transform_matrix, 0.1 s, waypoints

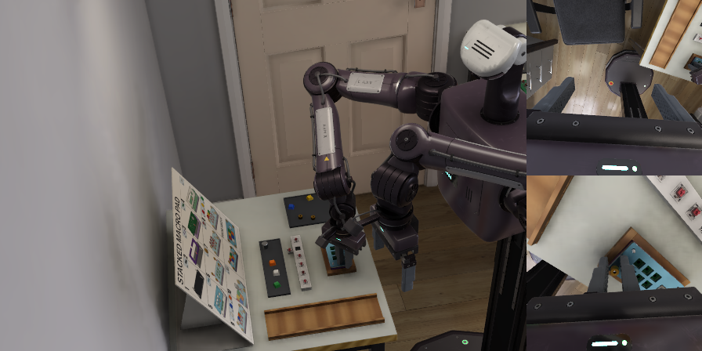R 344 -192 39, 0 0 -100, 54 -84 0, 16. L 405 194 441, 0 0 -100, 0 -100 0, 110. Base. Camera 877 1077 1532, -20 -74 -65, -94 33 -9
right matrix: 0.841 0.542 -0.003 0.344 0.542 -0.841 0.003 -0.192 -0.001 -0.004 -1.000 0.039; gripper: 0.016
left matrix: 1.000 0.000 -0.003 0.405 0.000 -1.000 0.000 0.194 -0.003 0.000 -1.000 0.441; gripper: 0.110
base: 0.000 0.000 0.000

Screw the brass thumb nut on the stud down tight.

right matrix: 0.840 0.542 0.000 0.333 0.542 -0.840 0.003 -0.198 0.002 -0.003 -1.000 0.039
left matrix: 1.000 0.000 0.000 0.403 0.000 -1.000 0.000 0.194 0.000 0.000 -1.000 0.442
